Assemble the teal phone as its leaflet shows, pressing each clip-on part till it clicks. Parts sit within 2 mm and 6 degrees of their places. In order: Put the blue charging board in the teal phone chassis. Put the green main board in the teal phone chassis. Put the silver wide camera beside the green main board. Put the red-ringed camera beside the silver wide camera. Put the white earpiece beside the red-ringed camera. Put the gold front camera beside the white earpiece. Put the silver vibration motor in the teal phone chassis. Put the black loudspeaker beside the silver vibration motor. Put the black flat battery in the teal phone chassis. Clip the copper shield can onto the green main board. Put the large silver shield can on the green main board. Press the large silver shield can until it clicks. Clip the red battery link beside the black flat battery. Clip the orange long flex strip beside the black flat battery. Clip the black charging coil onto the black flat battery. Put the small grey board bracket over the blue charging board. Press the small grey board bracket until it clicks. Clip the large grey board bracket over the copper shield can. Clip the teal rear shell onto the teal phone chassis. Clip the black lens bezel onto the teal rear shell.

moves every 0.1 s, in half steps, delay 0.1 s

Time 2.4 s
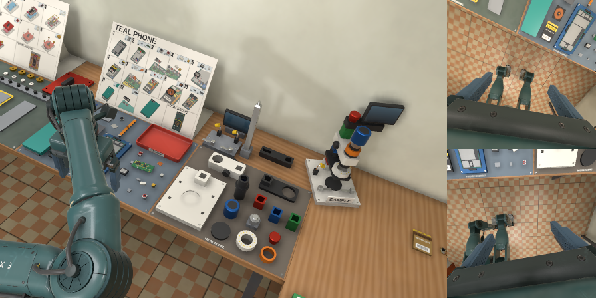C545 R450659371501600500597499476110e473620301 L370651419500600500597500475110e296613417

hold
B501499500
B502496499
B504492497
B507488496
B510484495
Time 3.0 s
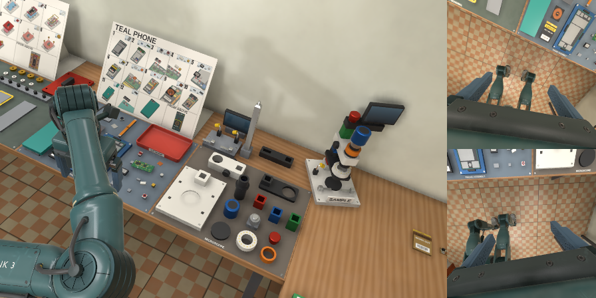C545 R453659371501600500597499475110e477620301 L373651419500600500597500474110e301613418

B512480493
B513477492
B514474491
B516471490
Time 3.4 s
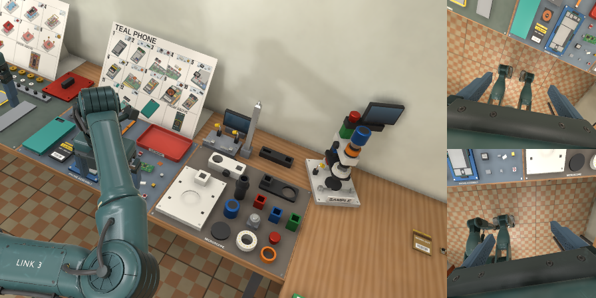C545 R464659371501600500596499473110e487620301 L385651422500600500596500472110e314613422

B518469490
B519466489
B520464488
B521464488
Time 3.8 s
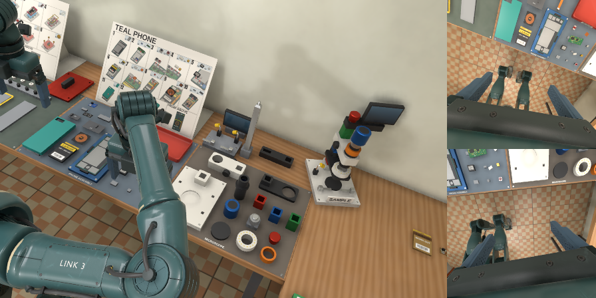C545 R482659371501600500595499470110e503620300 L405651424500600500595500469110e334613427

B521463488
B521463487
B521463487
B521463488
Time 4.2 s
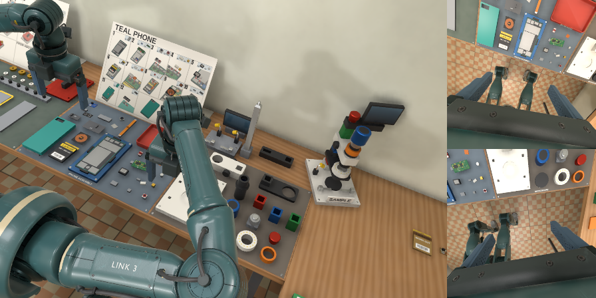C545 R502659371501600500594500466110e521620299 L427651427500600500594500465110e357613433

B521464488
B520465488
B518467489
B517469490
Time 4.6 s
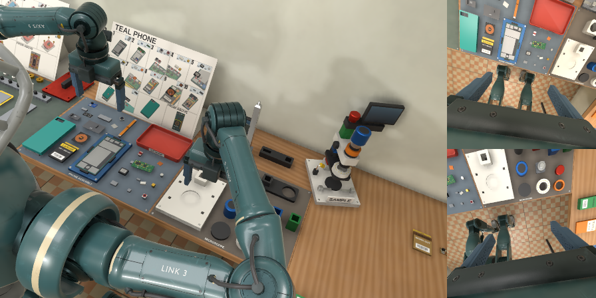C545 R522659370501600500593499463110e537620297 L449651428500600500592500462110e378613437

B516472491
B515475492
B513478493
B510482494
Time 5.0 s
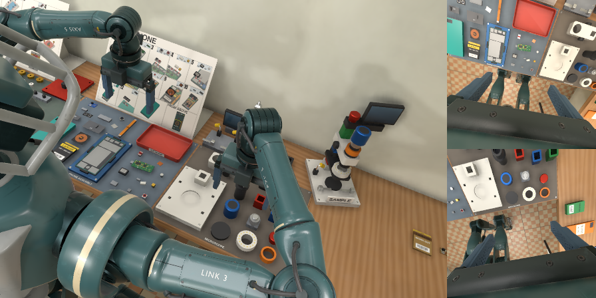C545 R537659368501600500592500460110e550620296 L465651429499600500591501460110e394613439

B508485495
B506489496
B504493497
hold
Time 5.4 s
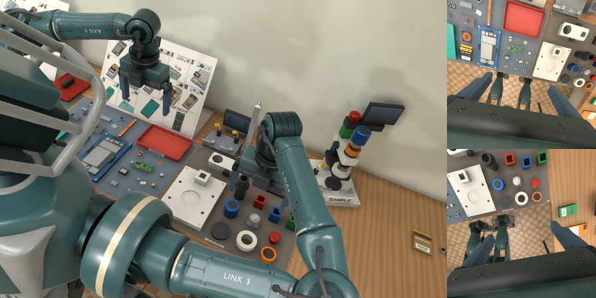C545 R544659367500600500591500459110e555620294 L474651429499600500591501458110e401613440

hold
hold
hold
hold
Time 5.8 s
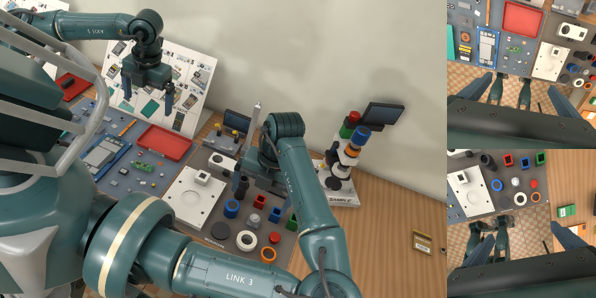C545 R544659367501600500591499459110e555620294 L474651429500600500591500458110e401613440

E505500
E526501
E558502
E591504
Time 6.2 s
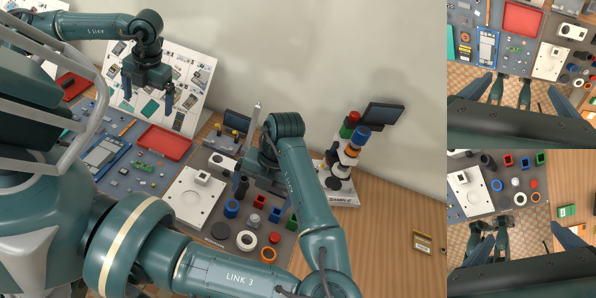C545 R544659367501600500591499459110e555620294 L474651429500600500591500458110e401613440

E612505
E615505
E598504
E566502
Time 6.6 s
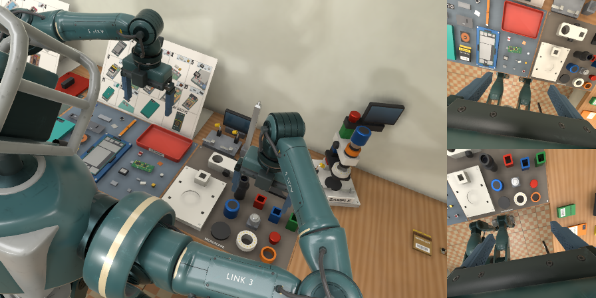C545 R544659367501600500591499459110e555620294 L474651429500600500591500458110e401613440

hold
hold
hold
hold
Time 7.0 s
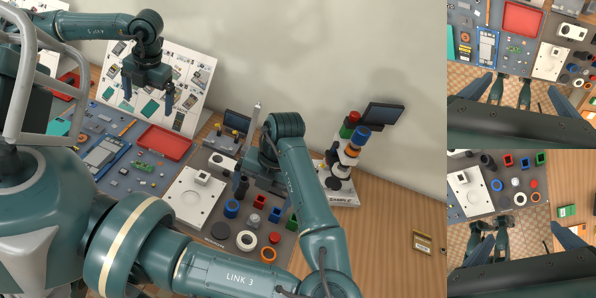C545 R544659367501600500591499459110e555620294 L474651429500600500591500458110e401613440

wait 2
L490500501500502500460
L477500506500502500460e474490502
L463500510500504500460e458482502
L451502511500506500460e448490506
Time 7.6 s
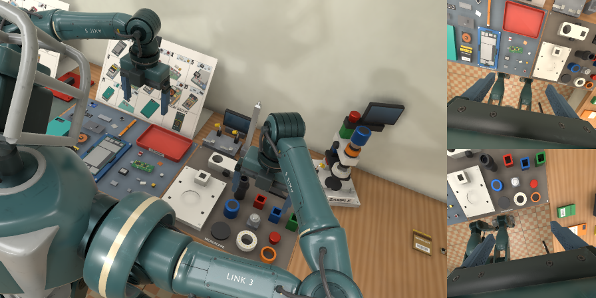C545 R544659367501600500591499459110e555620294 L470651430500600500590501457091e396611440

L441518513500508500460
L436536516500508500460
L432554516500508500460
L432566516500508500460
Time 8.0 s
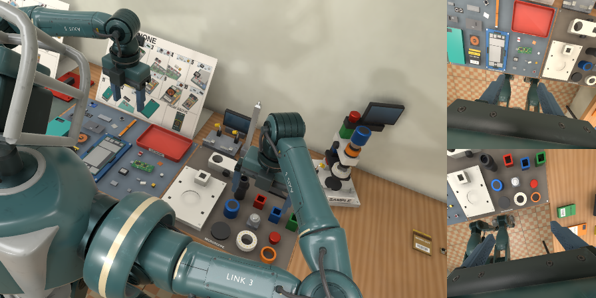C545 R544659367501600500591500459110e555620294 L457656433500600500588500452055e381616444

L432570516500510500464
L434570516500510500500
L432562516500508502500e429536497
L434552516500508502500e432526490
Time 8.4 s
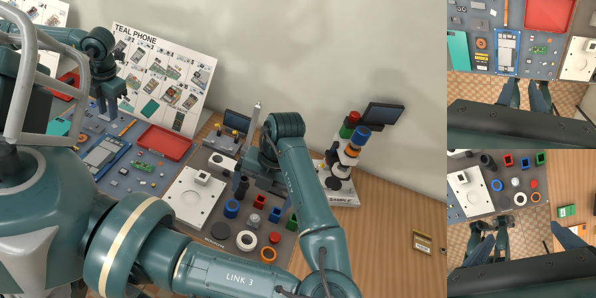C545 R544659367501600500591500459110e555620294 L442672437500600500584500445019e365626444

L443542513498508500500
L455532511498506500500
L469522507
L481514505502502500500
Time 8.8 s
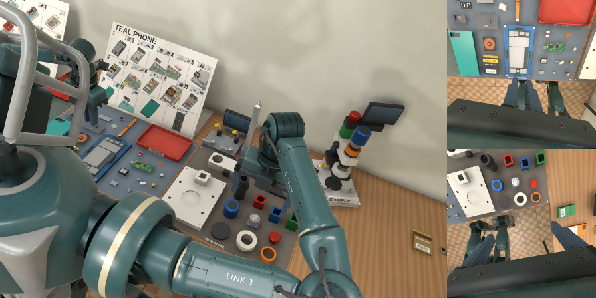C545 R544659367501600500591499459110e555620294 L430680439500600500581500441015e354630442

L490508503
hold
L500500500
hold
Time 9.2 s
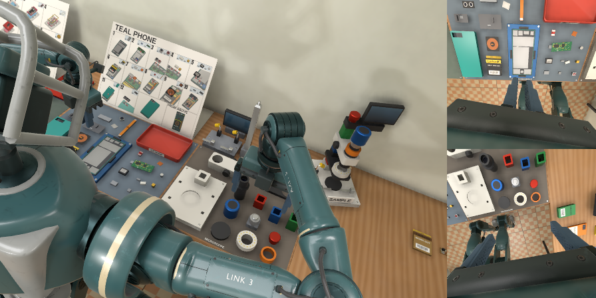C545 R544659367501600500591499459110e555620294 L428682440500600500580500441015e353631441

hold
L498500512500492500500
L494500525500482500500
L488500538498472500500
L485500551498464500500
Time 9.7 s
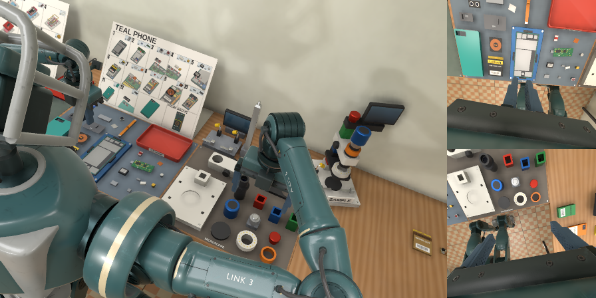C545 R544659367501600500591499459110e555620294 L427682445500600500587500451015e351631441

L483500563500456500500
L482500569500452502500
L480500572500450502500
L480502572502448500500e498494498
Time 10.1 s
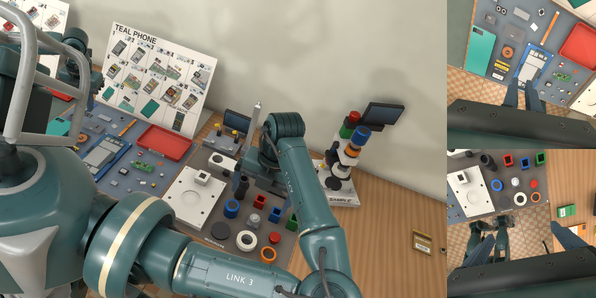C545 R544659367501600500591499459110e555620294 L423682460499600499599500485015e351632441

L479506574502448500500
L479514574500450500500
L481538574500450500500
L481562574502448500500
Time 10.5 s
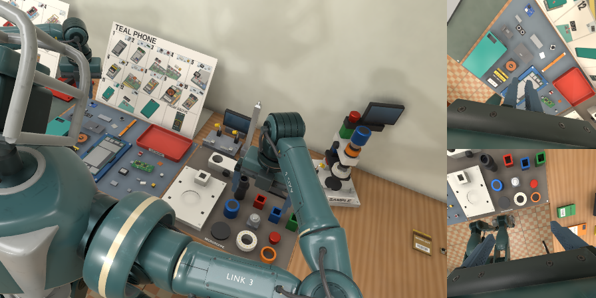C545 R544659367501600500591499459110e555620294 L419686476500600499597500525015e352633441

L481572574502448500500
L481572574500448500500
L481572574500450500500
L482572571502450500500
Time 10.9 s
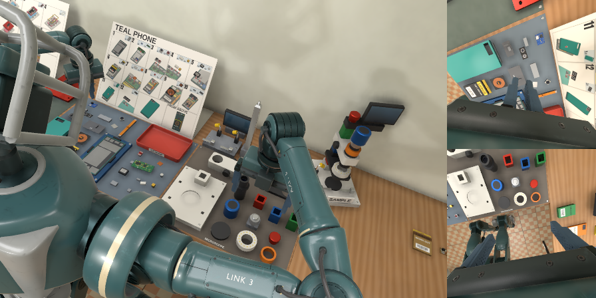C545 R544659367501600500591499459110e555620294 L414702493500600499580501561015e357640444

L483564573502448500500
L482552571502450500500
L485542561502458500500
L489534548500466500500
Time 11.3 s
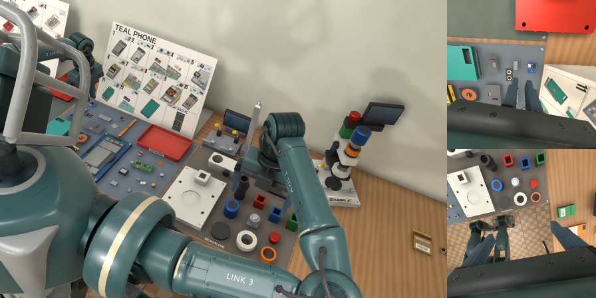C545 R544659367501600500591499459110e555620294 L410714508500600499552501585015e368646447

L493524535500476500500
L497516523502486502500
L498508510502494502500
hold
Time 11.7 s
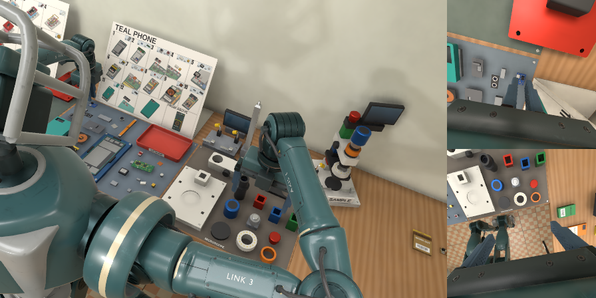C545 R544659367501600500591499459110e555620294 L409718513499600499541501591015e375649447

hold
hold
hold
L502512502
L502524502500502500500
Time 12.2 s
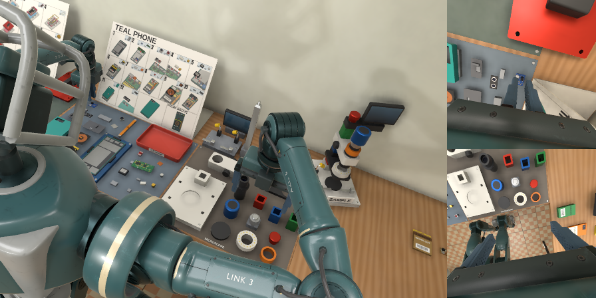C545 R544659367501600500591499459110e555620294 L409718513499600500541500591015e376650447

L502526500
L500518500
L500510502
L500506500
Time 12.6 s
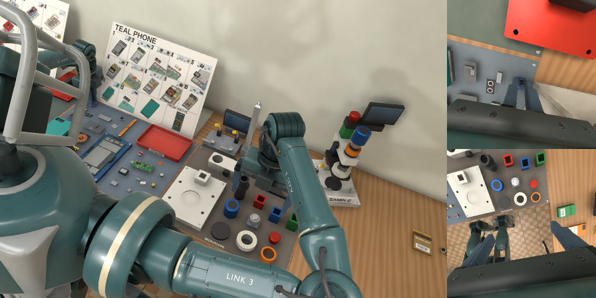C545 R544659367501600500591499459110e555620294 L409723513499600500542501591015e377652447

hold
L500502500
hold
L500500500500500500485
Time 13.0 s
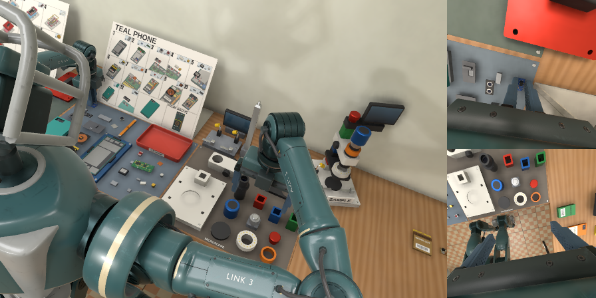C545 R544659367501600500591499459110e555620294 L409723513499600500542500591015e378652447

hold
hold
hold
hold
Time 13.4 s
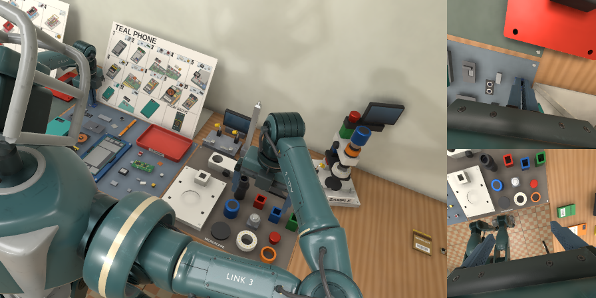C545 R544659367501600500591499459110e555620294 L409723513499600500542500591005e377652447

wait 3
L500490500
L502480498
L506468483
L509464466
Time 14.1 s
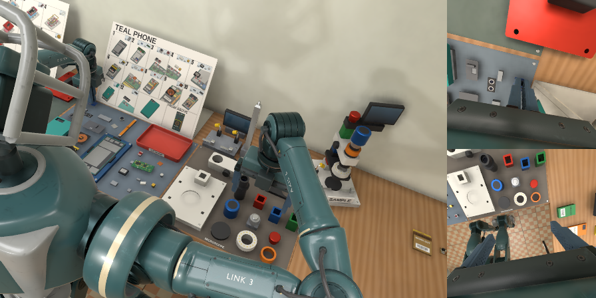C545 R544659367501600500591499459110e555620294 L410719512499600500542500591005e374650447

L514472445
L519484426
L522492408e437480485
L525496397e447482486
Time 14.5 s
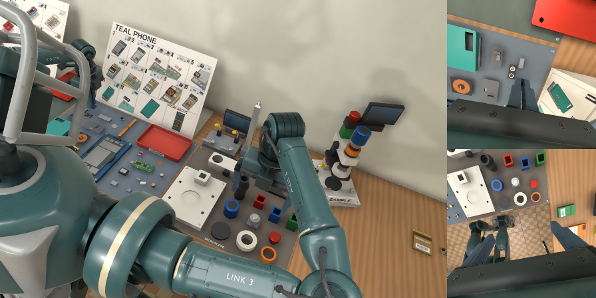C545 R544659367501600500591499459110e555620294 L413715496499600501542500591005e360645445

L526500393498502498500
L528502393
L528504393
L528500393
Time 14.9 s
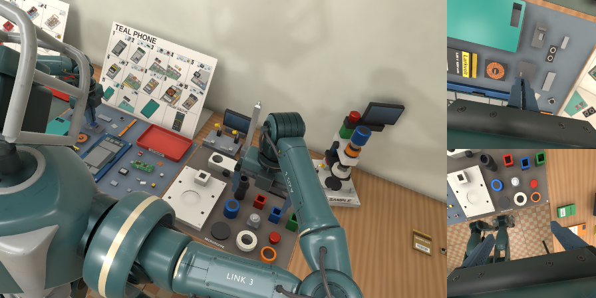C545 R544659367501600500591499459110e555620294 L419715473500600500542500591005e352644442

L528500393
L527500395
L526502393e511496504
L527502395
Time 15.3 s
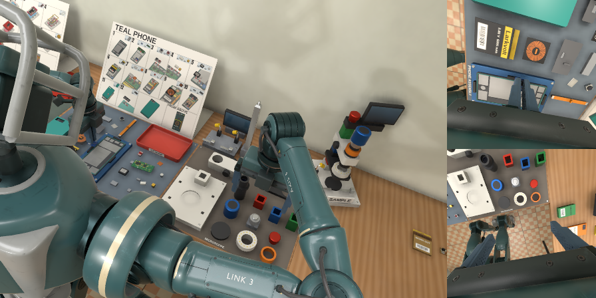C545 R544659367501600500591499459110e555620294 L425715449500600500542500591005e352643442

L523500412
L520500428
L513506452
L509512468
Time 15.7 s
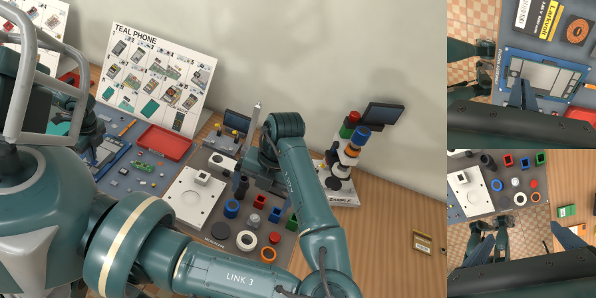C545 R544659367501600500591499459110e555620294 L429715433500600500542500591005e356644444

L504514485
L501512496
L500508500
hold
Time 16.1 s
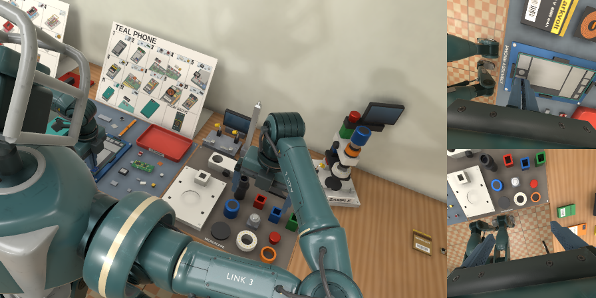C545 R544659367501600500591499459110e555620294 L430718431500600500542500591005e357646444

hold
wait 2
L500504502
L499506504
L498506502
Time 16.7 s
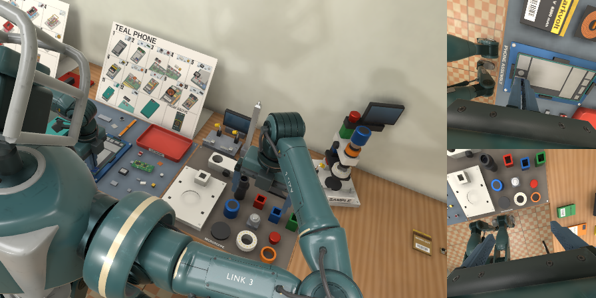C545 R544659367501600500591499459110e555620294 L430719431500600500542500591005e357646444

L500506500
L502504498
L501502496
hold
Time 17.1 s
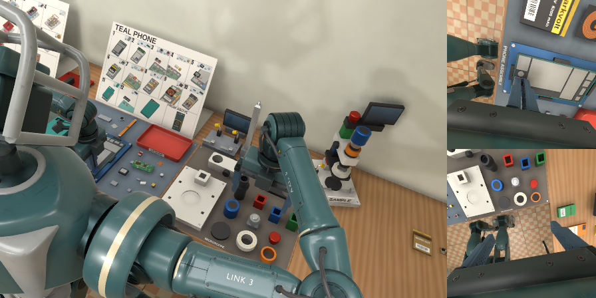C545 R544659367501600500591499459110e555620294 L430719431500600500542500591005e357646444

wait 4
L500502500
L500500502500500500510
L500500502500500500506
hold
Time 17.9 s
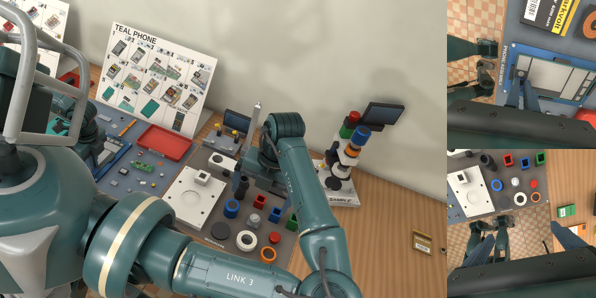C545 R544659367501600500591499459110e555620294 L430719431500600500542500591012e357647444

hold
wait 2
L500490500
L502482500
L512482502
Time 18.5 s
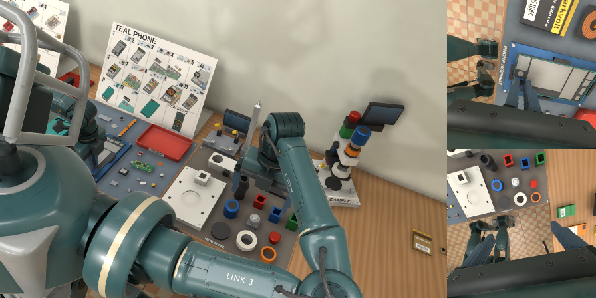C545 R544659367501600500591499459110e555620294 L430718431500600500542500591011e357646444

L527488506500498500528
L546494509500496500500
L561498513500494500500
L571500516500494500500
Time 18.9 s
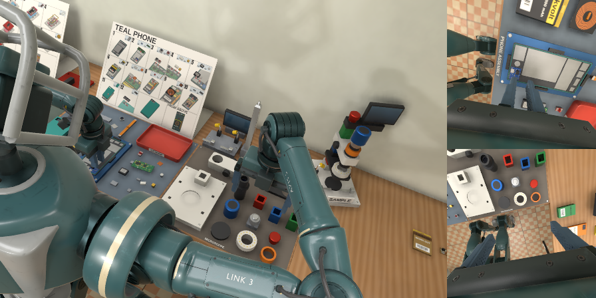C545 R544659367501600500591499459110e555620294 L437716433500600500540500591029e367646446

L579500516500494500500e576500511
L586500517500494500500e584498508
L584500518500492500500
L571502514
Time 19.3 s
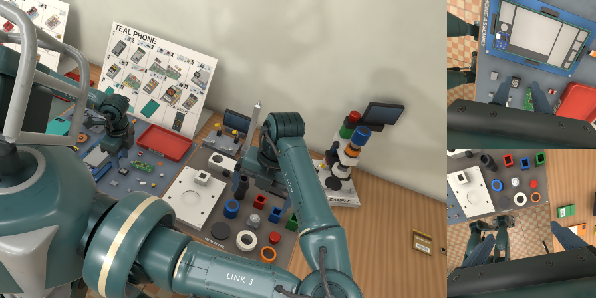C545 R544659367501600500591499459110e555620294 L455716436499600500536501593039e384646448

L556502512502496498500
L538510508502496498500
L525512506
L512508502
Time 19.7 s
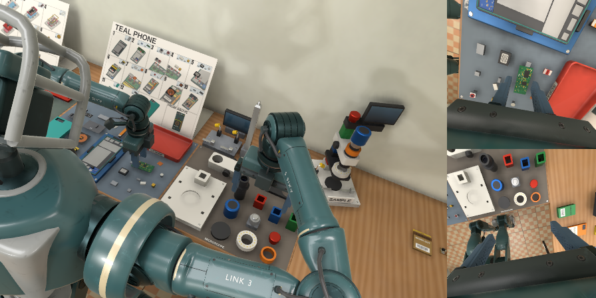C545 R544659367501600500591499459110e555620294 L466717439500600500532500595039e393648447

L504502501500500500500
hold
L498500500
hold
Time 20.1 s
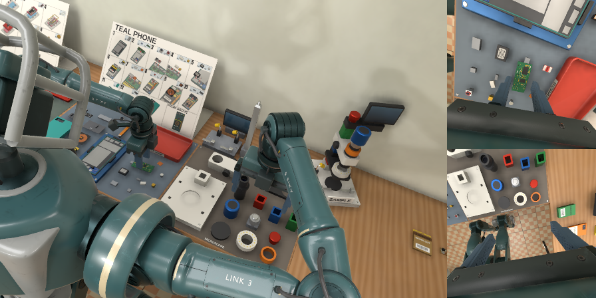C545 R544659367501600500591499459110e555620294 L467718439500600500532500595039e394648447

hold
hold
L500512500
L500522500
